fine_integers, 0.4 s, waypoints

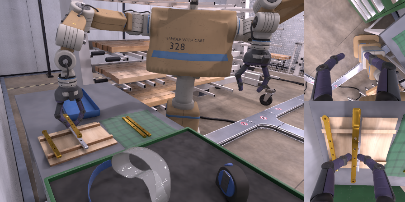R 458 -437 83, 1 -1 -100, -65 76 -1, 12, tips 0 -14 146, 0 14 146. L 318 220 224, 0 0 -100, 0 -100 0, 50, tips 0 34 146, 0 -33 147. Base. Camera 1111 -99 459, -92 -7 -37, -9 99 5
45752,-43708,8281,-10851,29441,-108,1178,0,-1441,14560,0,1396,14650,31821,21956,22373,-31394,0,44,5035,0,3399,14590,0,-3297,14682,0,0,0

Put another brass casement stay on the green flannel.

36843,-31195,8106,-10735,29521,39,0,0,-89,13948,0,-889,13555,31812,21966,22370,-31401,-1,29,4997,0,3380,14589,0,-3234,14726,3,-6,-1
